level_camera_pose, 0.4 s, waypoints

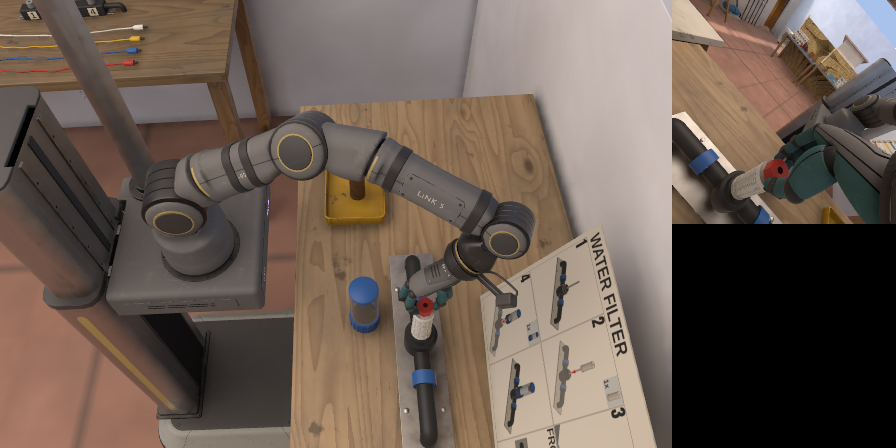R 91 875 416, 0 100 -1, -100 0 -8, 20, tips 13 22 104, 18 55 106, 3 54 106. Base. Camera 1053, -5 83 55, 100 6 0
R523719354500600499400500492020t500500500i500500500m500500500 B500500500

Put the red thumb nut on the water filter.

R523718354500600499400500492023t500499500i500502500m500502500
